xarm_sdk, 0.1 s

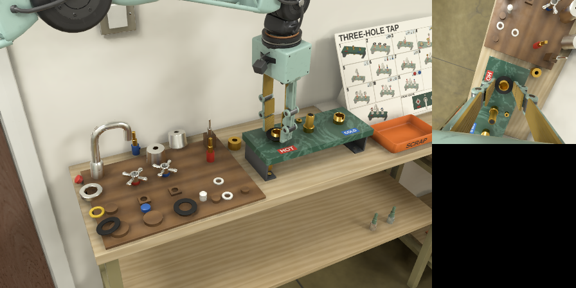R 1134 216 111, 6 1 -100, -20 98 0, 54. Camera 588 -576 720, 35 74 -57, 91 -42 1
arm.set_servo_cartesian([1133.9, 216.4, 110.7, -180.0, 3.5, -168.6])
arm.set_gripper_position(260)

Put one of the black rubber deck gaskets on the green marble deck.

arm.set_servo_cartesian([1132.9, 216.4, 98.7, -180.0, 3.5, -168.6])
arm.set_gripper_position(213)
